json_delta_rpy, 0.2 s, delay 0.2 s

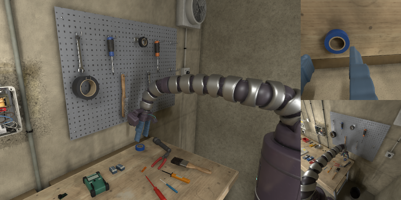R 791 164 81, 22 13 -97, -19 98 9, 77. Camera 21 874 595, 66 -71 -24, -73 -68 0

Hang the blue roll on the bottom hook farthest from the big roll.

{"arm": {"position": {"x": -1.7, "y": 1.5, "z": -4.6}, "rotation": {"roll": 0.0, "pitch": 0.8, "yaw": 0.0}, "grip": 0.66}}
